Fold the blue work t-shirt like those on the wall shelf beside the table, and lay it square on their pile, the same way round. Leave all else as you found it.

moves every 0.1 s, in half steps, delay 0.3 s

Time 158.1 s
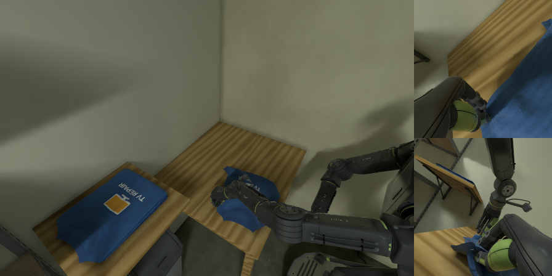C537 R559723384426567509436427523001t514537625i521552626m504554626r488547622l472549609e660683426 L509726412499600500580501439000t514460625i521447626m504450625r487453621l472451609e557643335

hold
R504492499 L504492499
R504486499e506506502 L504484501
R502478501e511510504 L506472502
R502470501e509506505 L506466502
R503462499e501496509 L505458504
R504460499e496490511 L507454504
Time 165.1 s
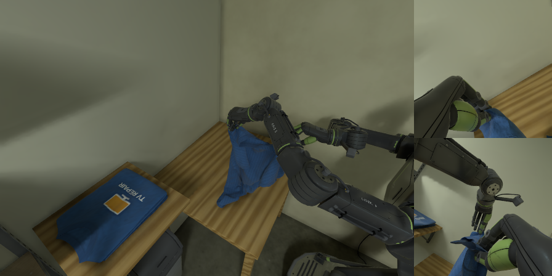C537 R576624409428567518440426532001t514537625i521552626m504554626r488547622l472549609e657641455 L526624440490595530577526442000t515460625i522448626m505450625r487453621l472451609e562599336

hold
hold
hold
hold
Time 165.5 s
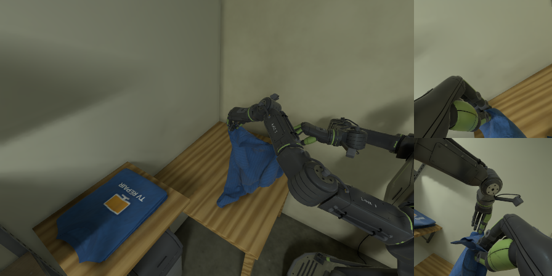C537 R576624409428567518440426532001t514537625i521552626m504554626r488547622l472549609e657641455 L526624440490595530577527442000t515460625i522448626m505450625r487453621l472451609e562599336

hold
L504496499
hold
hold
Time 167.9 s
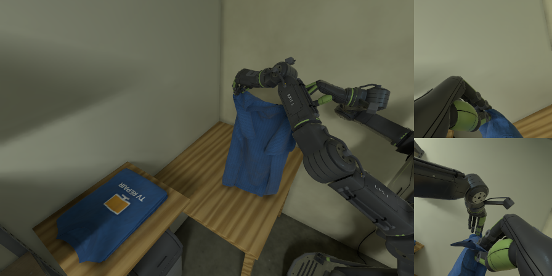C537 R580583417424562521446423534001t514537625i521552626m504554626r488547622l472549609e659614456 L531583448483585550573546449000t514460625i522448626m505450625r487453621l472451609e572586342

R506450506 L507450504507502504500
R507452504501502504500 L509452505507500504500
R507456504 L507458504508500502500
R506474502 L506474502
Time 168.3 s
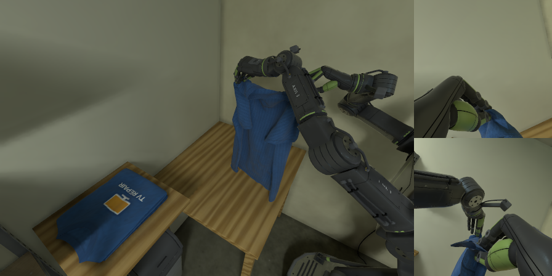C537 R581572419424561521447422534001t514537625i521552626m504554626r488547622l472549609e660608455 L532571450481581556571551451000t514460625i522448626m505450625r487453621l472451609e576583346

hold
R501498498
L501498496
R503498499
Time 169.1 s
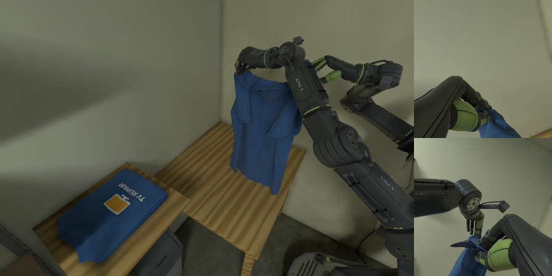C537 R581565420423560522449421534001t514537625i521552626m504554626r488547622l472549609e660603453 L532564451480578559570553453000t514460625i522448626m505450625r487453621l472451609e580581350

hold
hold
hold
hold
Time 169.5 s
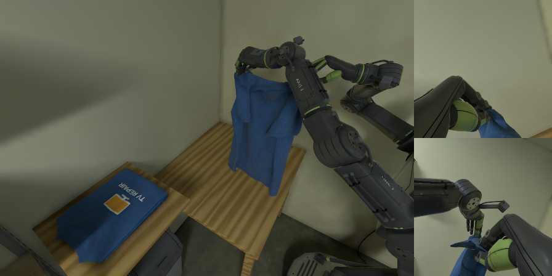C537 R581565420423559522449421534001t514537625i521552626m504554626r488547622l472549609e660603453 L532564451480578559570554453000t514460625i522448626m505450625r487453621l472451609e580581350

hold
hold
hold
hold
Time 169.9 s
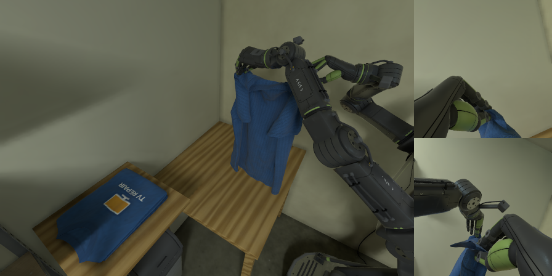C537 R581565420423560522449421534001t514537625i521552626m504554626r488547622l472549609e660603453 L532564451480578559570553453000t514460625i522448626m505450625r487453621l472451609e580581350

hold
hold
hold
hold
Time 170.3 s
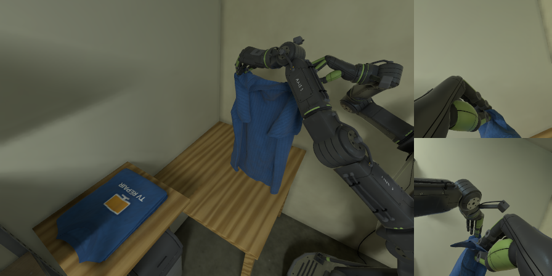C537 R581565420423560522449421534001t514537625i521552626m504554626r488547622l472549609e660603453 L532564451480578559570553453000t514460625i522448626m505450625r487453621l472451609e580581350

hold
hold
hold
hold
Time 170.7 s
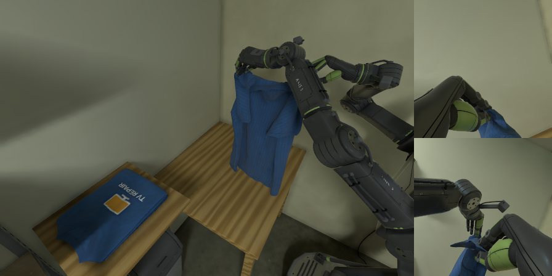C537 R581565420423560522449421534001t514537625i521552626m504554626r488547622l472549609e660603453 L532564451480578559570553453000t514460625i522448626m505450625r487453621l472451609e580581350

hold
hold
hold
hold
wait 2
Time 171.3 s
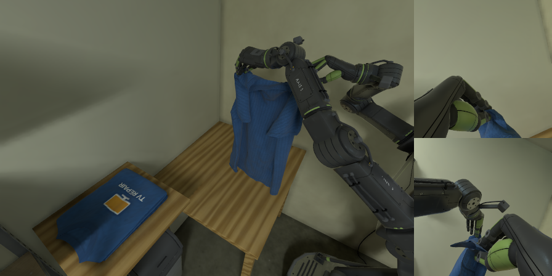C537 R581565420423560522449421534001t514537625i521552626m504554626r488547622l472549609e660603453 L532564451480578559570553453000t514460625i522448626m505450625r487453621l472451609e580581350

hold
hold
hold
hold
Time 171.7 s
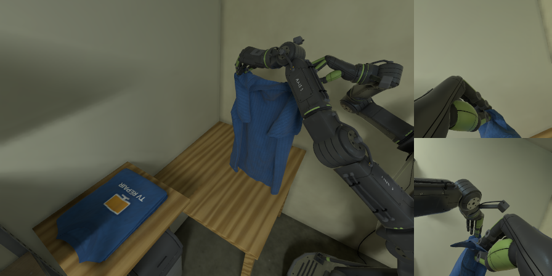C537 R581565420423560522449421534001t514537625i521552626m504554626r488547622l472549609e660603453 L532564451480578559570553453000t514460625i522448626m505450625r487453621l472451609e580581350

hold
hold
hold
hold
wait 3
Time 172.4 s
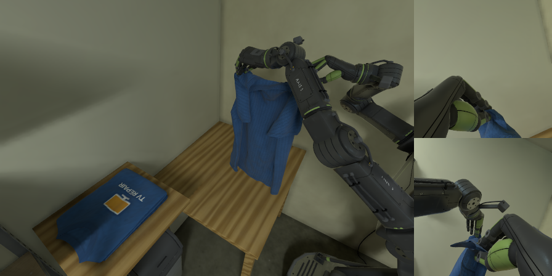C537 R581565420423560522449421534001t514537625i521552626m504554626r488547622l472549609e660603453 L532564451480578559570554453000t514460625i522448626m505450625r487453621l472451609e580581350

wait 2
B500501500
B501507497
B504519493
B507532489
B508542485
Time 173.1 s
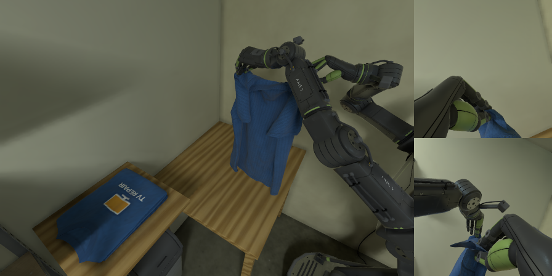C537 R581565420423559522449421534001t514537625i521552626m504554626r488547622l472549609e660603453 L532564451480578559570554453000t514460625i522448626m505450625r487453621l472451609e579581350

R486500485501500498500 B509549483
B510552482
B510550482
B509543484
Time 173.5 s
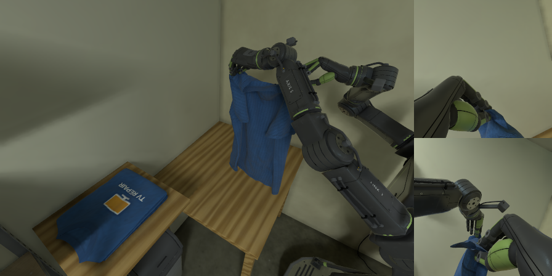C537 R572565415424560525450421536001t514537625i521552626m504554626r488547622l472549609e653603446 L524565448482578559568553450000t514460625i522448626m505450625r487453621l472451609e569581345

B507534487
B505522491
B502510496
hold
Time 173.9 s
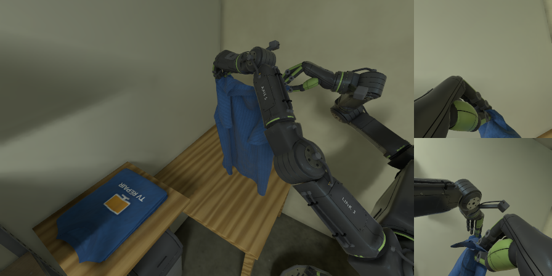C537 R557565407425560529452421539001t514537625i521552626m504554626r488547622l472549609e641603435 L511565442485578561566553447000t514460625i522448626m505450625r487453621l472451609e552581338

hold
hold
hold
L492502493
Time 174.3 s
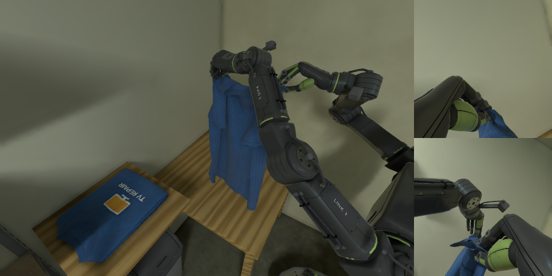C537 R556565407425560529453421540001t514537625i521552626m504554626r488547622l472549609e638603432 L510564443486578561565553446000t514460625i522448626m505450625r487453621l472451609e547581337

hold
R501498498
hold
hold
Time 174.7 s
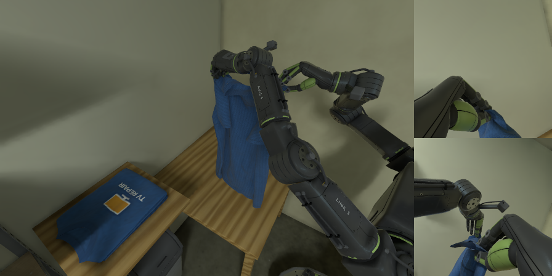C537 R556565406425560529453421540001t514537625i521552626m504554626r488547622l472549609e637603432 L510565443486578561565553446000t514460625i522448626m505450625r487453621l472451609e547581337

L505498497
hold
hold
hold
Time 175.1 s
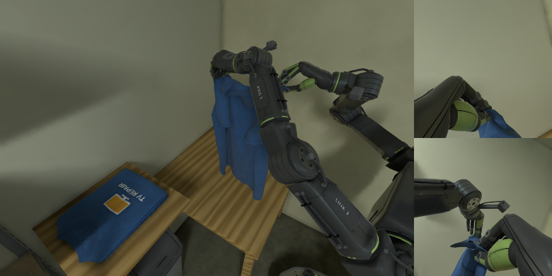C537 R556565407425560529453421540001t514537625i521552626m504554626r488547622l472549609e637603431 L510564443486578561565554446000t514460625i522448626m505450625r487453621l472451609e547581337

hold
R503498499
hold
hold
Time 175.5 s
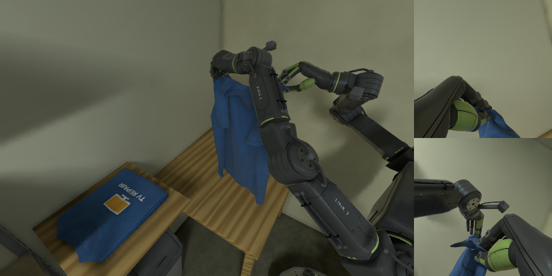C537 R555565406425560529453421540001t514537625i521552626m504554626r488547622l472549609e637603431 L509565443486578561565553446000t514460625i522448626m505450625r487453621l472451609e546581337

hold
hold
hold
hold
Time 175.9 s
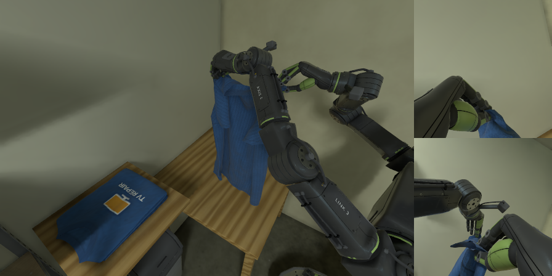C537 R556565407425560529453421540001t514537625i521552626m504554626r488547622l472549609e637603431 L510565443486578561565554446000t514460625i522448626m505450625r487453621l472451609e546581337

hold
hold
hold
hold
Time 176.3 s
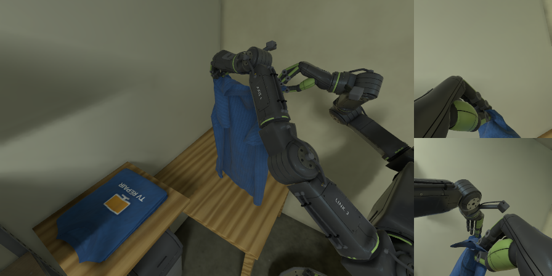C537 R555565407425560529453421540001t514537625i521552626m504554626r488547622l472549609e637603431 L510565443486578561565554446000t514460625i522448626m505450625r487453621l472451609e546581337

hold
hold
hold
hold
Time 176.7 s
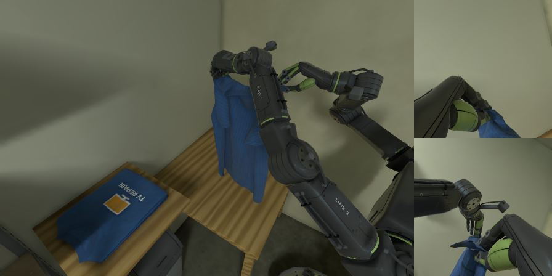C537 R555565407425560529453421540001t514537625i521552626m504554626r488547622l472549609e637603431 L510565443486578561565554446000t514460625i522448626m505450625r487453621l472451609e546581337

hold
hold
hold
hold
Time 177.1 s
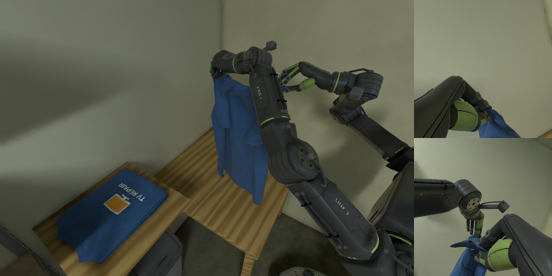C537 R555565407425560529453421540001t514537625i521552626m504554626r488547622l472549609e637603431 L510565443486578561565553446000t514460625i522448626m505450625r487453621l472451609e546581337

hold
hold
hold
hold
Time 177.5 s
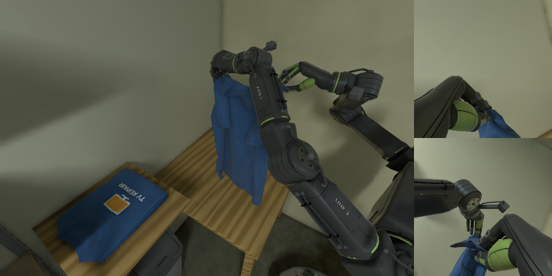C537 R555565407425560529453421540001t514537625i521552626m504554626r488547622l472549609e637603431 L510565443486578561565554446000t514460625i522448626m505450625r487453621l472451609e546581337

hold
hold
hold
hold
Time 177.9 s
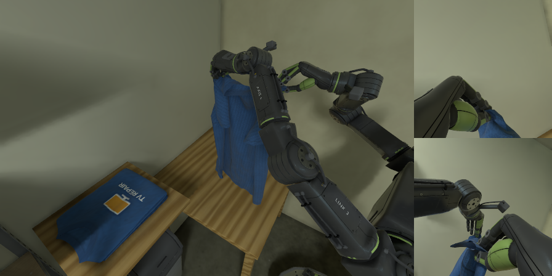C537 R555565407425560529453421540001t514537625i521552626m504554626r488547622l472549609e637603431 L510565443486578561565554446000t514460625i522448626m505450625r487453621l472451609e546581337

hold
hold
hold
hold
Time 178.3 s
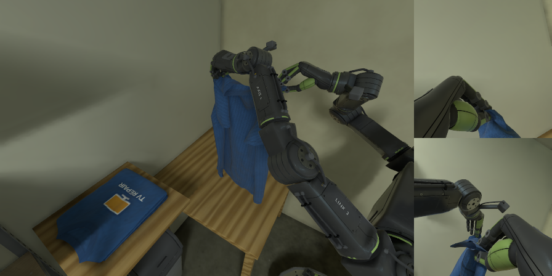C537 R555565407425560529453421540001t514537625i521552626m504554626r488547622l472549609e637603431 L510565443486578561565554446000t514460625i522448626m505450625r487453621l472451609e546581337

hold
hold
hold
hold
R488498467500496500500 L486498464496498501500
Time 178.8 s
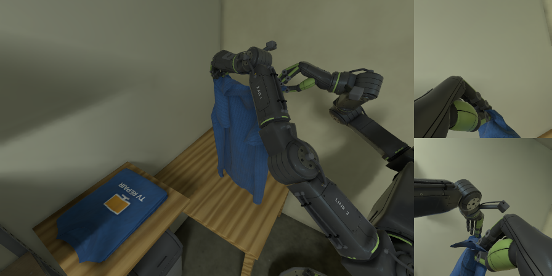C537 R555565407425560529453421540001t514537625i521552626m504554626r488547622l472549609e637603431 L510565443486578561565554446000t514460625i522448626m505450625r487453621l472451609e546581337

R473500434500492500500 L472498432490496499500
R465502419501490498500 L462498416488494498500
R467502420499490497500 L463500419488494498500
R472504430498490499500 L469502427488494498500
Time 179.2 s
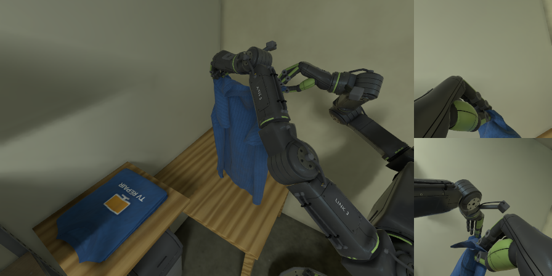C537 R555565405425560528452421539001t514537625i521552626m504554626r488547622l472549609e636603430 L509565441485579559565553446000t514460625i522448626m505450625r487453621l472451609e545581335

R475506440500490500500 L475504435485494500500
R479508447498488499500e482490477 L479506443485492500500e493492470
R483510448498488499500e499476485 L479506447485492500500
R486512453498488499500e505476491 L481508448484492497500
